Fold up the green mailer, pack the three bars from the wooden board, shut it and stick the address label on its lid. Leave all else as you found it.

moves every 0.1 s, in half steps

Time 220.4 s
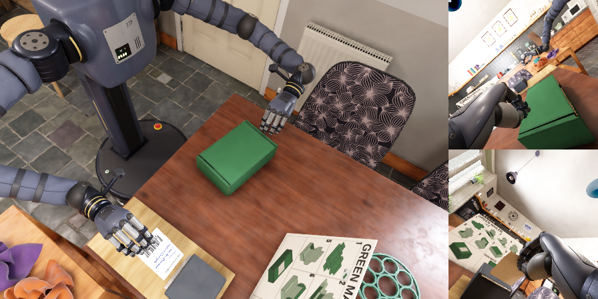C557 R470675294572547448538412473000t515542623i521553625m504554625r487552621l472552609e358632325 L551686391470586460552550569000t514452622i522449626m505450625r487450622l473447609e539659491

R543494568500506500500e550504477
R554494586500508500500e570512472
R557494585500508500500e580518473
R554496586502508501500e594524477
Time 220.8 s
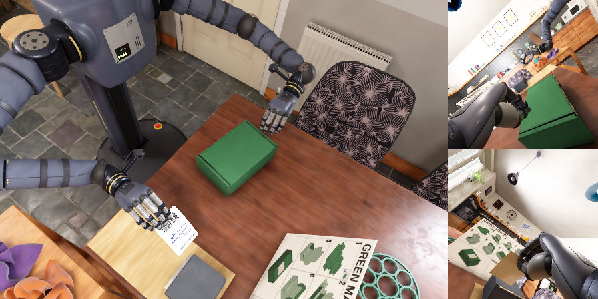C557 R480673310569547445537412471000t515542623i521553625m504554625r487552621l472552609e371635320 L552686391470586460551550569000t514452622i522449626m505450625r487450622l473447609e539659491

R553494586500508500500e601526481
R553494584500508500500e609532489
R555494584500508500500e615534497
R557494585500508500500e619532505
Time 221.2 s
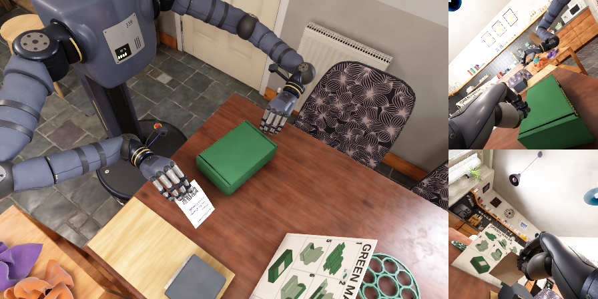C557 R492672329565547441535412468000t515542623i521553625m504554625r487552621l472552609e394641317 L551686391470586460552550569000t514452622i522449626m505450625r487450622l473447609e539659491

R555494584500508500500e618534515
R555496584500506500500
R557498583498506499500e599558539
R558498581e581576550
